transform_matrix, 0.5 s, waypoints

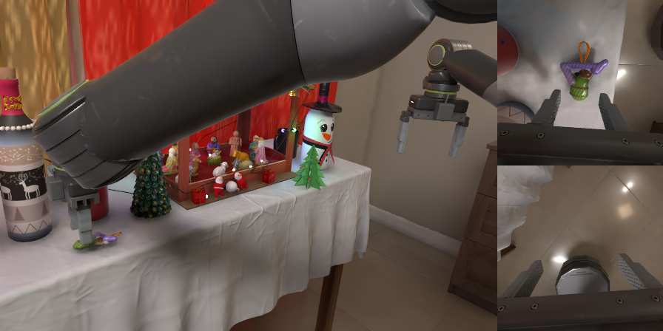R 656 -30 952, 0 0 -100, 0 -100 0, 110. L 423 682 803, 0 -1 -100, -75 -66 1, 55. Camera -167 355 1170, 94 3 -33, 5 -100 7
right matrix: 1.000 0.000 -0.002 0.656 0.000 -1.000 -0.002 -0.030 -0.002 0.002 -1.000 0.952; gripper: 0.110
left matrix: 0.662 -0.750 -0.003 0.423 -0.750 -0.662 -0.005 0.682 0.002 0.006 -1.000 0.803; gripper: 0.055

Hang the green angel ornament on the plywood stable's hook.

right matrix: 1.000 0.000 -0.001 0.656 0.000 -1.000 -0.001 -0.030 -0.001 0.001 -1.000 0.952
left matrix: 0.659 -0.752 -0.003 0.423 -0.752 -0.659 -0.004 0.683 0.001 0.005 -1.000 0.778; gripper: 0.058
